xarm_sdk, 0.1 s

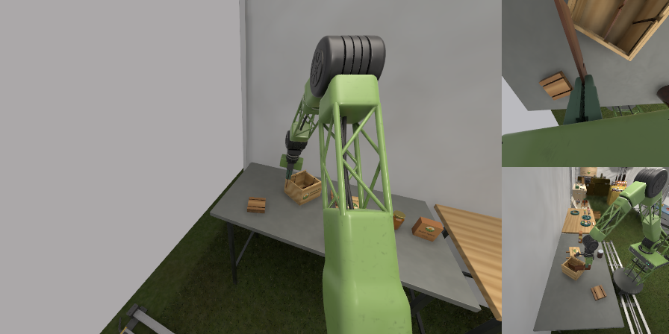R 851 38 172, 5 4 -100, -25 -97 -5, 3. Base. Camera 29 199 775, 84 5 -54, 5 -100 0
arm.set_servo_cartesian([851.3, 38.0, 171.9, -177.0, -2.5, -14.7])
arm.set_gripper_position(21)
base.move(0.0, 0.0, 0.0)

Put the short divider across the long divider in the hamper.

arm.set_servo_cartesian([866.4, -3.6, 172.0, -177.2, -4.0, 1.3])
arm.set_gripper_position(0)
base.move(0.0, -0.2, 0.0)
